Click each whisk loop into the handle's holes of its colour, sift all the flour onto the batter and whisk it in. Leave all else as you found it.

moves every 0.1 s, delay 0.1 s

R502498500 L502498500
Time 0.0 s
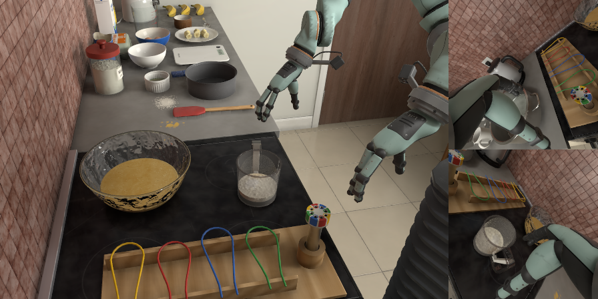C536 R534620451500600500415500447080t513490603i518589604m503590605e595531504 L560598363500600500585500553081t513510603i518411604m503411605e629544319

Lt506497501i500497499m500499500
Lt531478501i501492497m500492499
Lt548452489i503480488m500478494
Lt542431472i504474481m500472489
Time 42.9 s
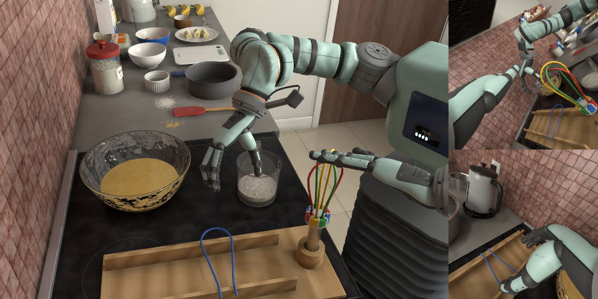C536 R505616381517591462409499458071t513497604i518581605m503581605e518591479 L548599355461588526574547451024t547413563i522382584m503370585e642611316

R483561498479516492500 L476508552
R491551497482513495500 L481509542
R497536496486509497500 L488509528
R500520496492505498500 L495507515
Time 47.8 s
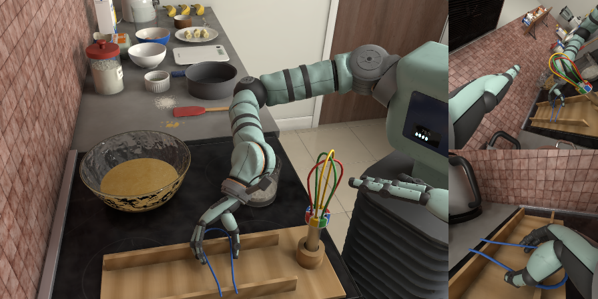C536 R499654372514571431402501481047t512510604i518570605m503568605e519625482 L558596334461588526573547451025t547413563i522382584m503370585e650610314

hold
hold
R501483500
R501465500500499501500t502504500i499496500
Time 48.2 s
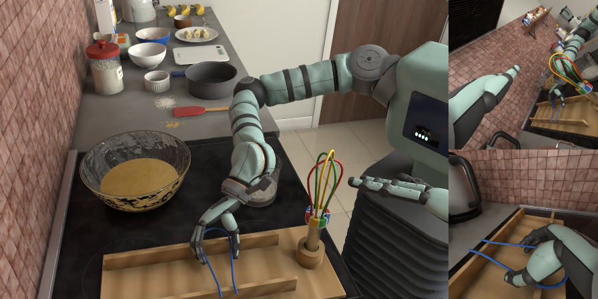C536 R499654372514571431402501481047t512510604i518570605m503568605e519625482 L558596334461588527573547451025t547413563i522382584m503370585e650610314

R501446500501496502500
R501432499502492503500
R502427499507484505500
R504426499512476508500
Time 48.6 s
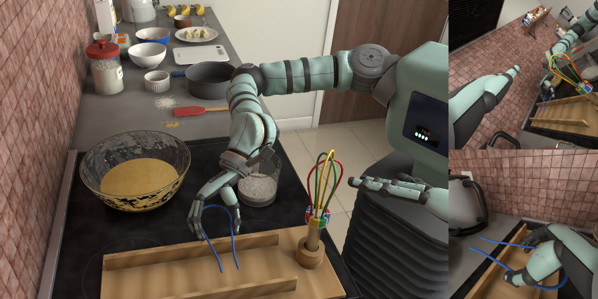C536 R499633371516572433403499475047t514510604i517570606m503568605e517613481 L558596334461588527573547451025t547413563i522382584m503370585e650610314

R507428498516470512500t499504500
R512431498518465515500
R517438498519462519500
R521444499517461522500
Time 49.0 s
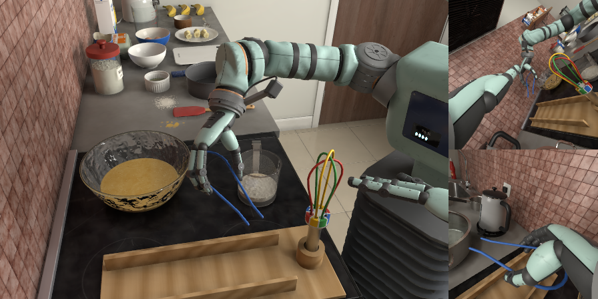C536 R502603371526588461423494436047t513510604i517570606m503568605e518593473 L558596334461588526573547451025t547413563i522382584m503370585e650610314

R524451500514461524500
R526457502512461526500
R528462504508461528500
R530467506504461528500
